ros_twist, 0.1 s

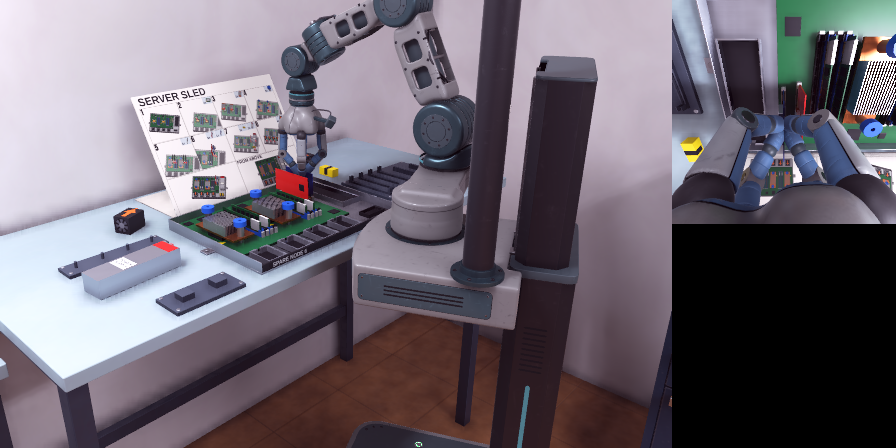R 417 -251 86, 1 0 -100, 94 34 1, 2, tips 0 -11 155, 10 0 157, 0 10 157, -11 0 156. Base. Camera -149 1161 584, 30 -87 -39, -95 -32 0

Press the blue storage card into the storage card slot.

twist: {linear: {x: 0.000, y: 0.000, z: -0.008}, angular: {x: 0.00, y: 0.00, z: 0.00}}
gripper: {position: 0.000}
thumb: {thumb_x: 0.000, thumb_y: 0.000, thumb_z: 0.000}
index: {index_x: 0.000, index_y: 0.000, index_z: 0.000}
middle: {middle_x: 0.000, middle_y: 0.000, middle_z: 0.000}
ring: {ring_x: 0.000, ring_y: 0.000, ring_z: 0.000}
cmd_vel: {linear: {x: 0.000, y: 0.000}, angular: {z: 0.00}}
